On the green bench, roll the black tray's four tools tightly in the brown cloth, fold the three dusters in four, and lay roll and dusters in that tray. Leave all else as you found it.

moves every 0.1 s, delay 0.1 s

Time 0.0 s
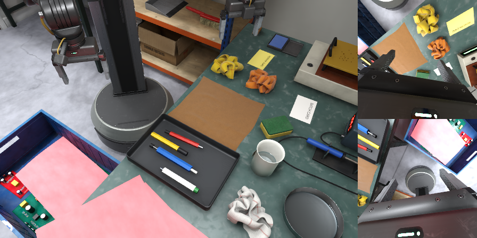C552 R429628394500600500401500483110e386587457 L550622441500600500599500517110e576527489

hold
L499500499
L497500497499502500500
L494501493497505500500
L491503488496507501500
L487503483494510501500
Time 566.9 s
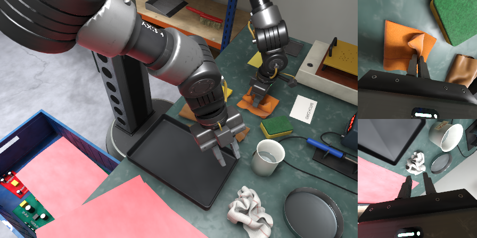C552 R529633328537589474589474537029e462528322 L572675409498600497442497419005e545565452

L498500498497500500515e516493504
L498500497496500500500e519493507
L498499496496500500523e518496508
L498499496496501500500e517497509
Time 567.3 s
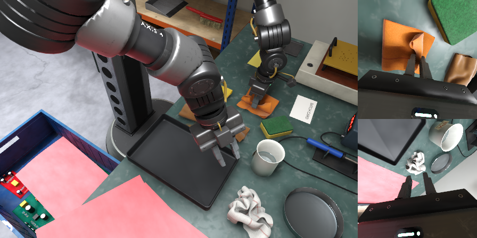C552 R529633327537589474589474537029e462528322 L571675408498600493442493419026e552563454

L498498496496501500508e517497510
L497498496496500500500e514497509
L497499496496500500504
L498499497496500499500
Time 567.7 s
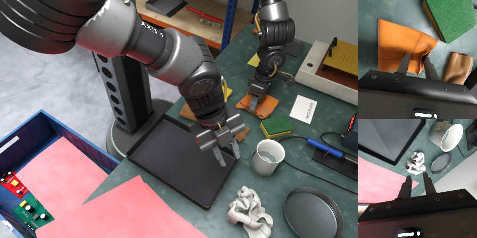C552 R529633327537589474589474537029e462528322 L570675406498599488442489420036e557562457

L499500498497500499500
hold
L499500500
hold
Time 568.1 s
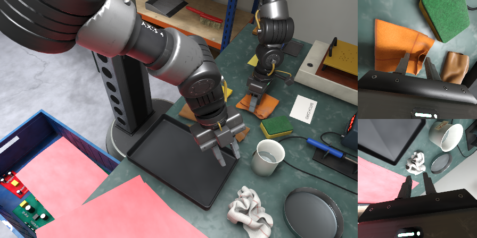C552 R529633327537589474589474537029e462528322 L569675405499599484441487420040e560562459

hold
hold
L496502502499500500500
L491503504498500500500
L489504504498500500500
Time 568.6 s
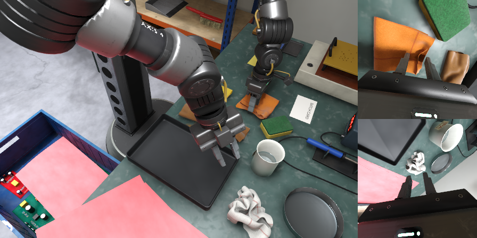C552 R529633327537589474589474537029e462528322 L567675406499599483441485420040e562562461

L492503502498500500500
L493502499
L494501497499500500500
L494501496
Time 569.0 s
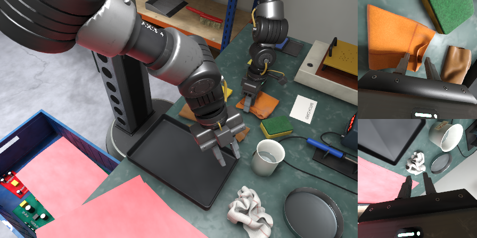C552 R529633328537589474589474537029e462528322 L564676406499598481441484421040e562563462

L494501495499500500500
L495501495499500499500
L495501495499500499500
L495500495499500500500
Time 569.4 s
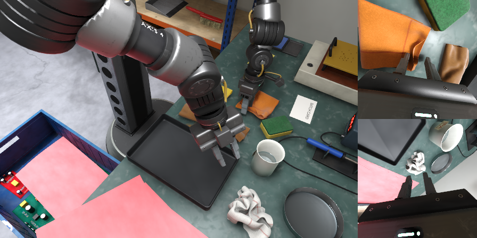C552 R529633327537589474589474537029e462528322 L562677404500598480441483421040e560564461

L496500494498500500500
L496501494
L496501494
L496500494499500500500
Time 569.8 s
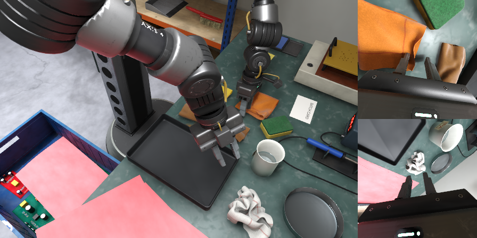C552 R529633328537589474589474537029e462528322 L560677401500598478441482421040e558564460

L495500495
L496497496499500500500
L496493497
L497489498
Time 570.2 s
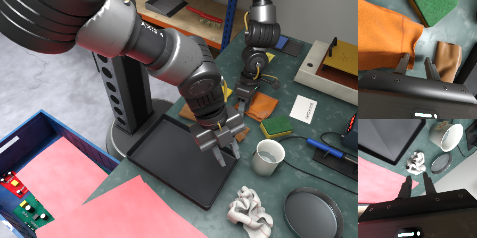C552 R529633327537589474589474537029e462528322 L558675399500597477441481421040e558563459

L497485500
L499481505500500499500
L502477511
L505472516500500499500
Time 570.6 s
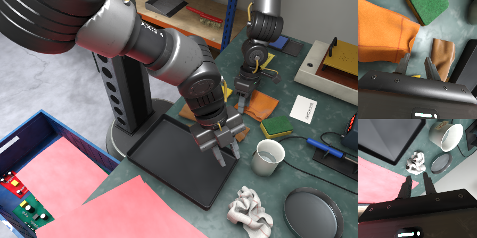C552 R529633327537589474589474537029e462528322 L557669401501597477441482421040e564560461

L507469521500500498500
L508469525
L508471526500499499500
L508474525500496500500
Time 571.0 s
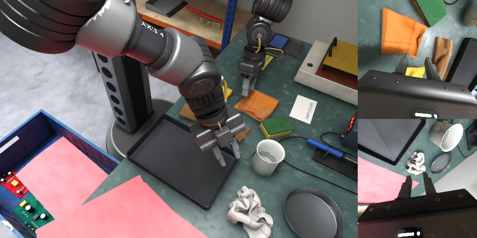C552 R529633327537589474589474537029e462528322 L561654411504597476441483421040e581549472

L508477525500491501500e520484521
L509479526501489502500
L509481527501489502500
L510483528501488502500
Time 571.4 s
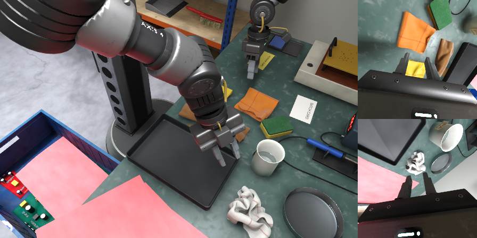C552 R529633327537589474589474537029e462528322 L565645422505597477453482413040e589543482

L509485527501489502500
L506491517501493501500
hold
R500500499 L500500500
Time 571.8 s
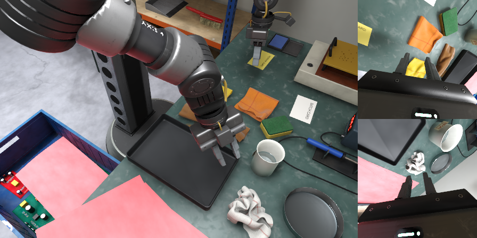C552 R529633328537589474589474538029e462528322 L568641430506597478464482409040e593541489

hold
hold
hold
hold
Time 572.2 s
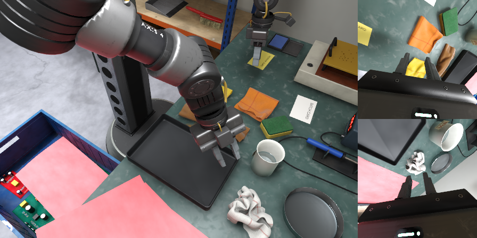C552 R529633327537589474589474537029e462528322 L568641429506598479463482409040e593541489

hold
R503509500498496501500
R505517500497492501500
R506521501496490501500e504516506
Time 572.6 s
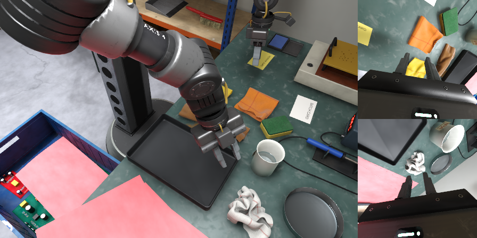C552 R531637327538589474587476543029e464530323 L568641429506598479463483409040e593541489

R507520501496489500500e501519506
R506520500496489500500e501518506
R505520500497490500500
R505519501497490501500
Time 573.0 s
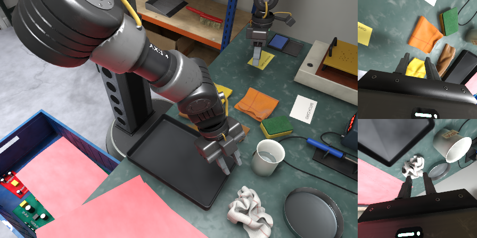C552 R533644327541588475580479556029e465536325 L568641429506598479463482409040e593541489

R505519500496490501497 L500500500
R505519500496491501500e504516508
R505519500496492500500e501518508
R504519501497492500500e503517509
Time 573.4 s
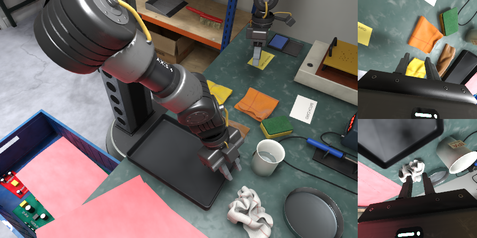C552 R536654327543587476571484569026e467544329 L568641429506598479463482409040e593541489

R504519501497492501500e505515510
R505518500497492501500e504516510
R505518500497492500500e501517510
R504518500496492500500e503516511
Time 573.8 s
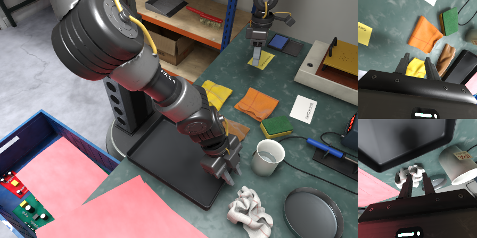C552 R538662327545587478562488577026e469551334 L568641429506598479463482409040e593541489

R503516499496492501500e505513511
R501510500
R500503500
hold
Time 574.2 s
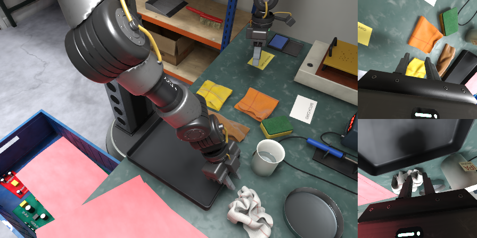C552 R538667327545586478556491582026e471555337 L568641429506598479463482409040e593541489

hold
hold
R503506499497500499500
R505512498495500497500
R505514497494501497500
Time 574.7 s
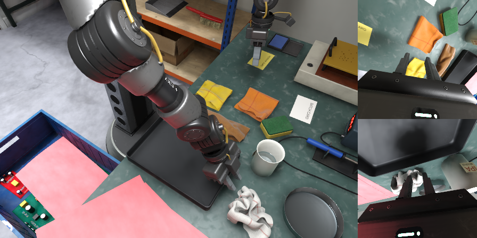C552 R539668327546585476556492582026e471555338 L568641429506598479463483409040e593541489

R505512497494501497500
R505510497495501498500
R504509498
R504508497498500500500
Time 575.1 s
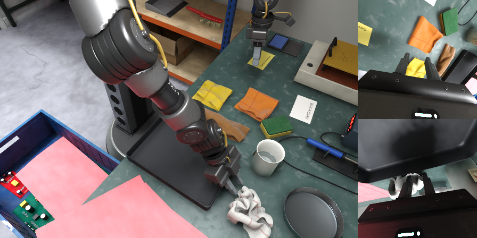C552 R542674325549582469557497582026e474563345 L568641429506598479463482409040e593541489

R504508498
R504507497498500501500
R504506498
R504505497499501500500
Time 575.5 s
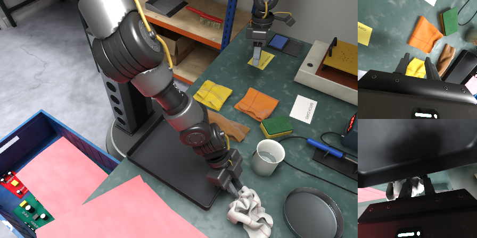C552 R543677324548582468557499582026e476567350 L568641429506598479463482409040e593541489

R503503497499501500500
R502501499499500500497
R500501500499500500508
R500500500
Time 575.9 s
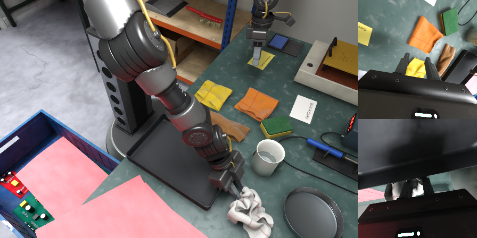C552 R544678323548581466558500582024e477568352 L568641429506598479463482409040e593541489

hold
hold
R500500500500500500496
hold
hold
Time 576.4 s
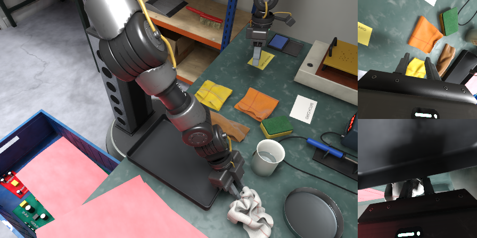C552 R544678323548581466558500582020e477568352 L568641429506598479463482409040e593541489

hold
R500500500500500500496
hold
hold
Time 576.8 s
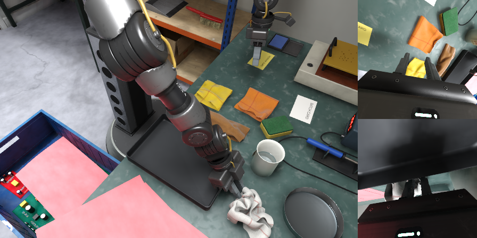C552 R544678323548581466558500582016e477568352 L568641429506598479463482409040e593541489

hold
R500500500500500500496
hold
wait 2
R500500501500500500497
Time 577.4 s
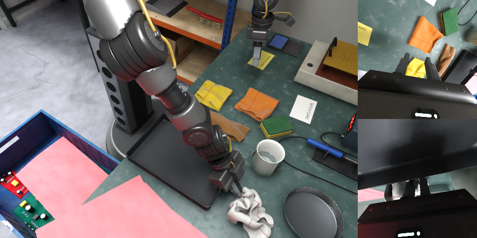C552 R545678323548581466558500582012e477568352 L568641429506598479463482409040e593541489

R500500501500500500505
hold
hold
R500500500500500500497
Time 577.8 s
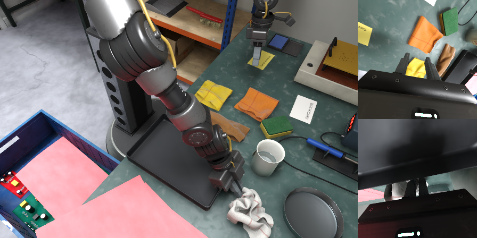C552 R545678323548581466558500582007e477568352 L568641429506598479463482409040e593541489

hold
R500500500500500500497
hold
hold
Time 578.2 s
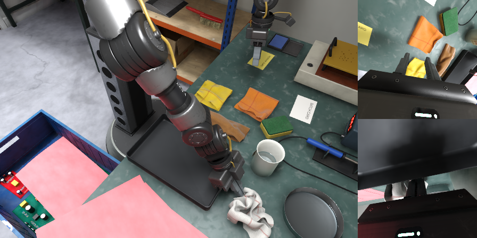C552 R544678323548581466558500582002e477568352 L568641429506598479463482409040e593541489

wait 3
R499499500
R497497501
R495495502
R494493503501500501500
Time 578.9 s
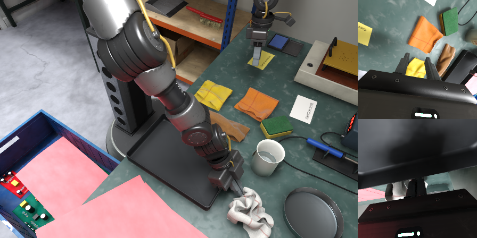C552 R543677324548581466558500582002e476567350 L568641429506598479463482409040e593541489

R494492503
R495491502
R496491502
R496489501501500501500
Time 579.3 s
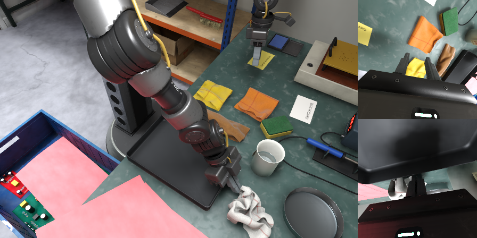C552 R541674325547582467558500582002e474564346 L568641429506598479463482409040e593541489

R496488502502501501500
R496488501502501501500
R497487500502501501500
R496486500502501501500
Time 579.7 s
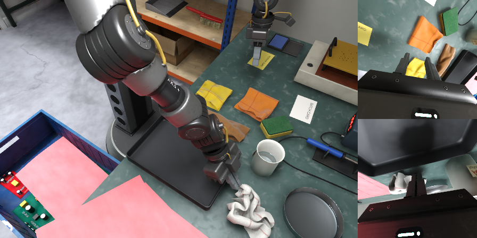C552 R540669325546583468559499581002e472559341 L568641429506598479463482409040e593541489

R497485500501502501500
R498491500
R500496500
hold
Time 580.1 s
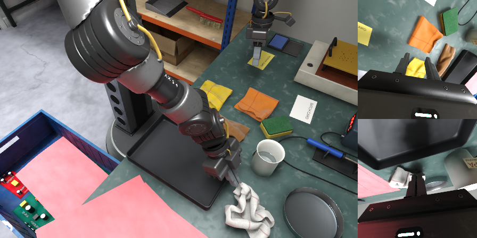C552 R539664325544584468560499580002e471554337 L568641429506598479463482409040e593541489

hold
hold
hold
hold
R501489496502501500500e501489494
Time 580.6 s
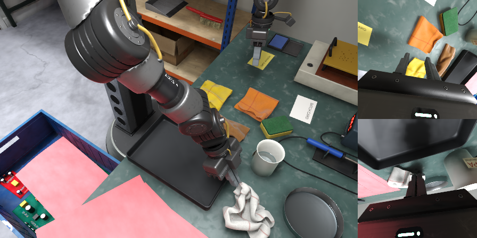C552 R539664325544584468560499580002e471554337 L568641429506598479463482409040e593541489

R501478493503502501500
R501472491503503501500
R500472492503503502500
R500471493504503502500
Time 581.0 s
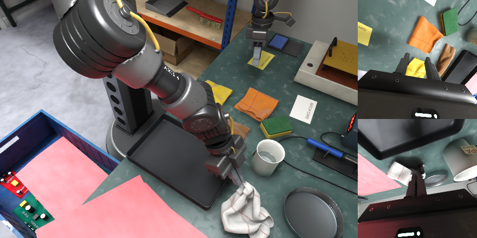C552 R539654322542586470563496578002e469545331 L568641429506598479463482409040e593541489

R500470493504503501500
R499469494503503501500
R498469496503503502500
R497468497504505501500
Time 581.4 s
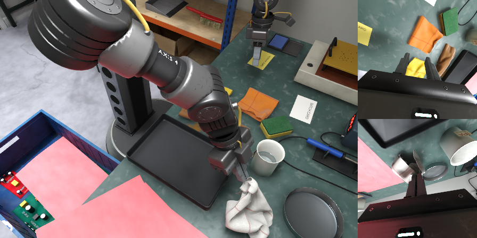C552 R538640320539588473567494574002e466536326 L568641429506598479463482409040e593540489

R497467497505506500500
R496465498505507500500e492476490
R496464499505507500500e492476491
R496463499506507500500e491477492
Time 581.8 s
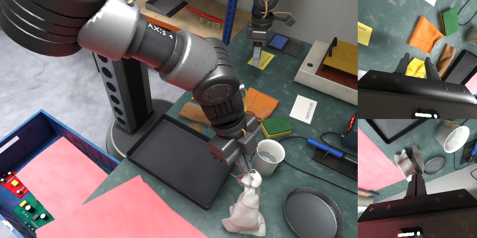C552 R537625319537590475573488567002e462526322 L568641429506598479463483409040e593541489

R495464500506507500500e490479493
R495466501505507500500e491480494
R495467502505507500500e492481495
R494468504506508500500e493481496
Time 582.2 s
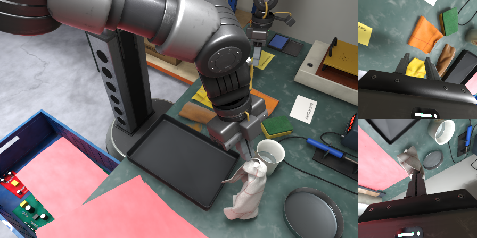C552 R535612319535591478579483559002e458520319 L568641429506598479463482409040e593541489

R493468508507510500500e491481495
R491468512508510500500e491481496
R489468515508510500500
R489470517508510500500
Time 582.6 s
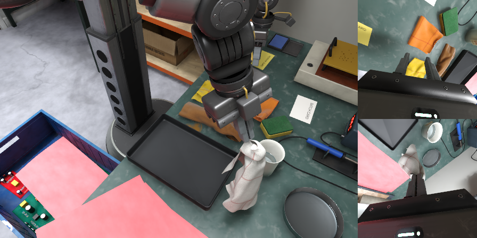C552 R531597324533593484587476543002e453510317 L568641429506598479463482409040e593541489

R488474519508510501500
R489479520508510501500
R491485520508510501500 L501499501500499501500
R494490522509510501500 L505496506501495505500
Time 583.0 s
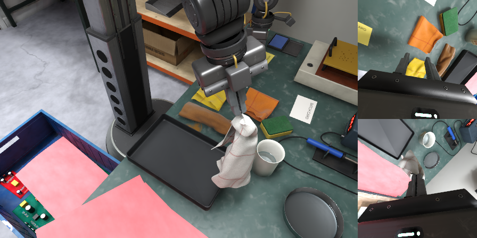C552 R526587332531595490592473527002e451505317 L568641429506598479464482408040e593540489

R496493525509511501500 L509492511502491509500
R499494530509511502500 L511491513502488511500
R502495535509511502500 L511492513502488512500
R504496538509511503500e519495504 L510493514503488512500
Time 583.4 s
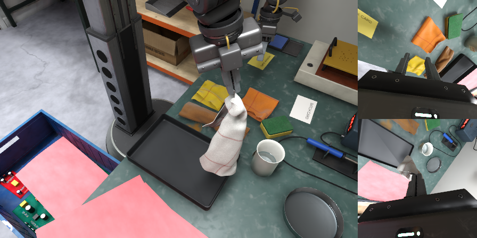C552 R526585344528596498596472508002e455504318 L572637434494598482481481404040e596538496

R505496538509511503500 L509493512503488511500
R507496538509510502500 L507494510502488511500
R508498538509510502500 L507495510502488511500
R509499535510511502500 L506496509502488511500
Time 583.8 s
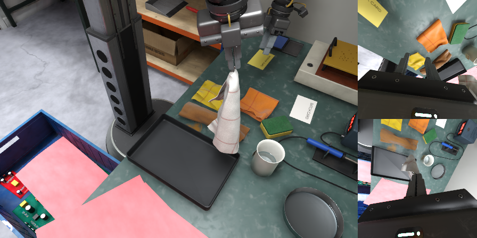C552 R529583361525597506596475489002e465504320 L575635439481597484502484401040e598537503

R510499532509511502500 L505496508502488511497
R510499528507509502500 L503497507503488512500
R509500526506506502500 L502497505503488512497
R510501524505506502500 L501498503503488511500
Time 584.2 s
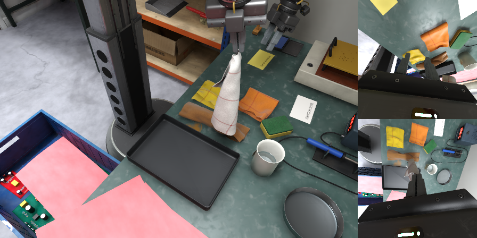C552 R533583373524596514594480474002e473505324 L577633442467593483522490403037e598538507

R510500524505506502500e519500510 L500498501502488511500
R510500523505506502500e517500508 L499499500499488510500
R510501523505506501500e517502509 L499500499497487508500e499507516
R510501524505506501500 L498501499496487508500
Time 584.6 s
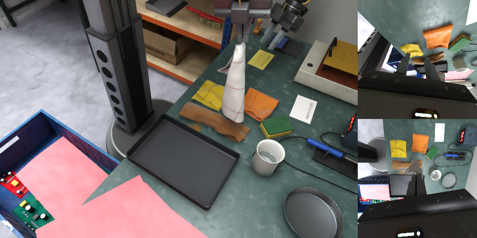C552 R537584382523596518592485465002e479506327 L577633442459588477539494408037e597540510

R510501523505506502500 L498501498495487508500
R509503521505506502500 L498503498495487507500
R510503521504506502500 L498504498495487507500
R510504520504505502500 L497505498495487508500
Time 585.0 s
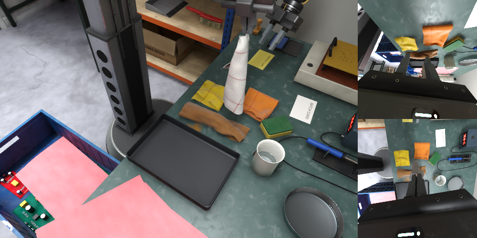C552 R542585393522595523589491455002e488508332 L576634441455580462559494419037e595545520

R510504520505506502500 L497506499495487508500
R510504519505506502500 L497507499496487508500
R509504519505506502500 L497507499496486508500
R510505517505506501500 L497507498495487507500
